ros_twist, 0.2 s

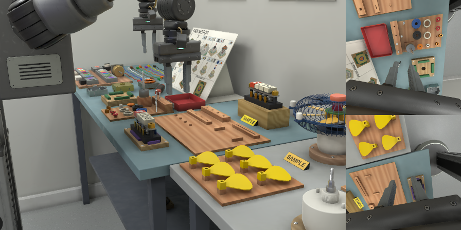R 388 -179 1037, 0 1 -100, -100 -6 0, 36. L 450 350 1074, 0 0 -100, -95 31 0, 24. Base. Camera 69 -1175 1274, 28 92 -28, 95 -30 -3

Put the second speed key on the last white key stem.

right_twist: {linear: {x: 0.069, y: -0.192, z: 0.056}, angular: {x: 0.00, y: 0.00, z: 0.00}}
right_gripper: {position: 0.036}
left_twist: {linear: {x: 0.000, y: 0.000, z: 0.000}, angular: {x: 0.00, y: 0.00, z: 0.00}}
left_gripper: {position: 0.024}
cmd_vel: {linear: {x: 0.000, y: 0.000}, angular: {z: 0.00}}
